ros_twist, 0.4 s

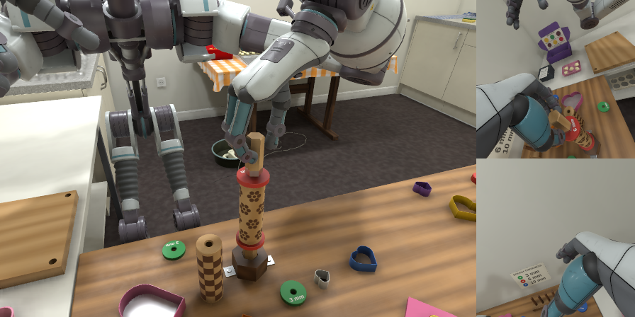R 650 -77 468, 35 69 -63, 90 -43 4, 119, tips 21 -14 152, 30 130 154, 6 130 155. L 638 173 302, -1 1 -100, -33 94 1, 31, tips 21 -33 153, 34 -84 155, 9 -84 154. Camera 1022 4 539, -80 28 -54, 32 95 1

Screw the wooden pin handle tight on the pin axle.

right_twist: {linear: {x: 0.000, y: -0.003, z: 0.000}, angular: {x: 0.00, y: 0.00, z: 0.00}}
right_gripper: {position: 0.119}
right_thumb: {thumb_x: 0.000, thumb_y: 0.000, thumb_z: 0.000}
right_index: {index_x: 0.000, index_y: 0.000, index_z: 0.000}
right_middle: {middle_x: 0.000, middle_y: 0.000, middle_z: 0.000}
left_twist: {linear: {x: 0.002, y: -0.006, z: -0.003}, angular: {x: -0.01, y: 0.00, z: 1.76}}
left_gripper: {position: 0.031}
left_thumb: {thumb_x: 0.000, thumb_y: 0.000, thumb_z: 0.000}
left_index: {index_x: 0.000, index_y: 0.000, index_z: 0.000}
left_middle: {middle_x: 0.000, middle_y: 0.000, middle_z: 0.000}
